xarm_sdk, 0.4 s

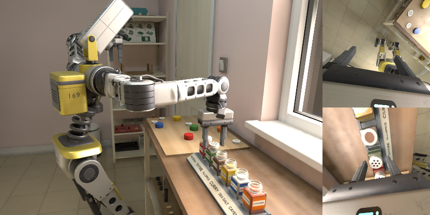R 278 -528 110, 0 0 -100, -92 40 0, 53. L 280 259 360, 0 0 -100, 0 -100 0, 110. Base. Camera -340 -1083 452, 56 79 -25, 82 -58 0
right.set_servo_cartesian([278.2, -528.1, 109.7, 179.9, 0.0, -113.3])
right.set_gripper_position(411)
left.set_servo_cartesian([280.2, 259.3, 360.1, 180.0, -0.1, 0.0])
left.set_gripper_position(850)
base.move(0.0, 0.0, 0.0)

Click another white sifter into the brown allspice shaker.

right.set_servo_cartesian([284.1, -518.3, 135.0, 179.7, 0.0, -113.3])
left.set_servo_cartesian([280.2, 259.4, 360.0, 180.0, -0.1, 0.0])
